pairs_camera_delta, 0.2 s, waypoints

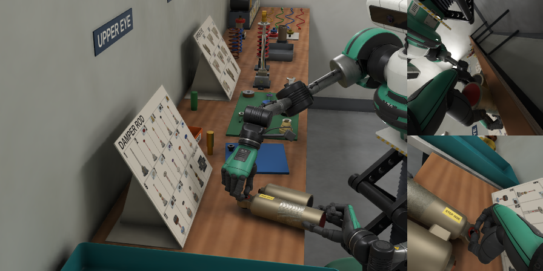R 104 167 1450, 0 92 39, -51 34 -79, 1, tips 18 35 106, 19 58 107, 6 44 74, -10 40 66, -21 39 60. L 270 207 1366, -85 -21 49, -53 31 -79, 49, tips 15 -14 124, 23 -78 125, 6 -77 126, -10 -43 56, -22 -42 51. Base. Camera 767, 0 -92 -40

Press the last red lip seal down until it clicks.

R: position x=+0 y=+10 z=+7 rotation rx=+0.4 ry=+0.1 rz=-0.1 grip=+1 thumb thumb_x=+0 thumb_y=+0 thumb_z=+1 index index_x=-1 index_y=+2 index_z=+1 middle middle_x=+0 middle_y=+0 middle_z=+0 ring ring_x=+0 ring_y=+0 ring_z=+0 little little_x=+0 little_y=+0 little_z=+0 | L: position x=+0 y=+0 z=+1 rotation rx=-0.4 ry=+0.5 rz=+0.4 grip=-15 thumb thumb_x=+1 thumb_y=-44 thumb_z=-14 index index_x=-2 index_y=+23 index_z=-5 middle middle_x=+0 middle_y=+20 middle_z=-7 ring ring_x=+0 ring_y=+0 ring_z=+0 little little_x=+0 little_y=+0 little_z=+0 | base forward=+0 left=+0 turn_left=+0.0
